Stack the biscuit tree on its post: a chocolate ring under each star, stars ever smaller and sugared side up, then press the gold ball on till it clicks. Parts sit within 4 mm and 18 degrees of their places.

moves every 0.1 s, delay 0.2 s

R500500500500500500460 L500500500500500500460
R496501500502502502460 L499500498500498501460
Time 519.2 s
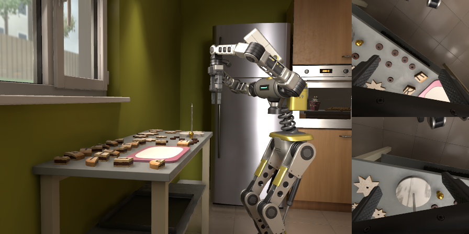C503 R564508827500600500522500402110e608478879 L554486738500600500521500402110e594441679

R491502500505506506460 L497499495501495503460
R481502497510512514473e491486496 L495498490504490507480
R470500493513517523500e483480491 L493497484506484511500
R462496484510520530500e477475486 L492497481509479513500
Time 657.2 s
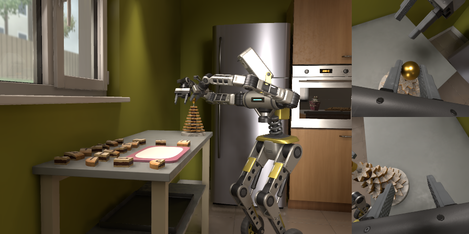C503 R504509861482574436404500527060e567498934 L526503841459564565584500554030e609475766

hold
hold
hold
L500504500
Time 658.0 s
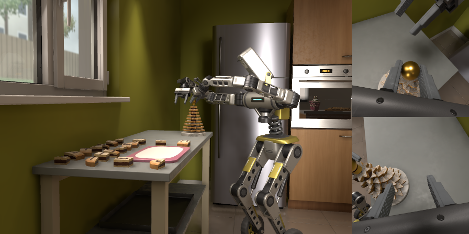C503 R504509861482574436404500527060e567498934 L526506841458564565584500554030e609476766

L500517500
hold
L499517500497501498500
hold
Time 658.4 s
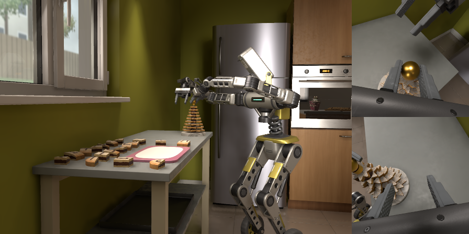C503 R504508861482574436404500527060e567498934 L526506841457562566584500554030e609477764

hold
L499513500
L499509500
L499505500
L499501500
L500499500
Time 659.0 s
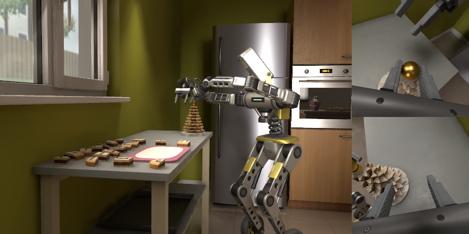C503 R504509861482574436404500527060e567498934 L526506841458563566584500554030e609477765

L499497500
hold
hold
L499498500500500500524
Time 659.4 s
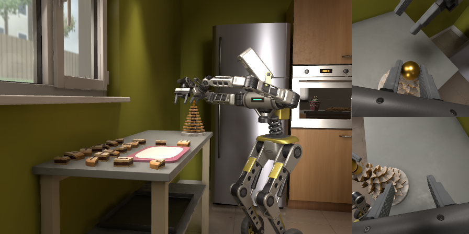C503 R504509861482574436404500527060e567498934 L526506841459564565585500553030e609477766

L499499500
L500501500500500500500
L501501500
L503497496
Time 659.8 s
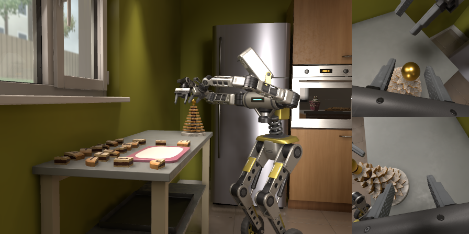C503 R504509861482574436404500527060e567498934 L526506841459564565584500553054e608476766

L507493490
L513488480
L518484472
L522483465
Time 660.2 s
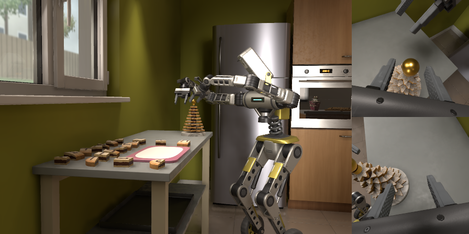C503 R504509861482574436404500527060e567498934 L528504838459564565584500554054e610475763

L524485463
L523487464e524491468
L521488467e523492473
L516492476
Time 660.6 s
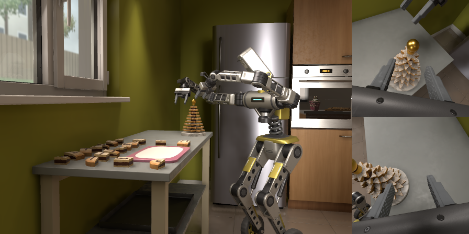C503 R504509861482574436404500527060e567498934 L537497823458564565584500554054e618471749

L510495485
L505498493
hold
hold
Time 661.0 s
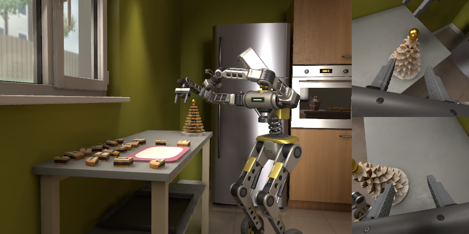C503 R504509861482574436404500527060e567498934 L543494813459564565584500554054e626469740

hold
hold
hold
hold
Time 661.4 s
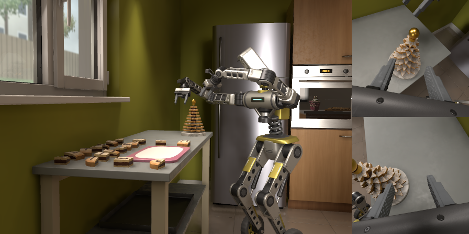C503 R504509861482574436404500527060e567498934 L543494813459564565584500554054e626469739

hold
hold
hold
hold
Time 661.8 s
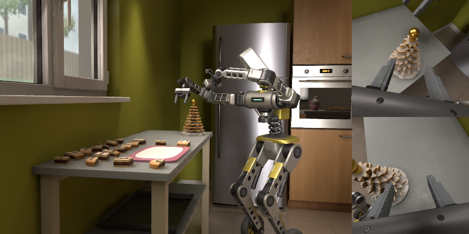C503 R504509861482574436404500527060e567498934 L543494813459564565584500554054e626469739

done
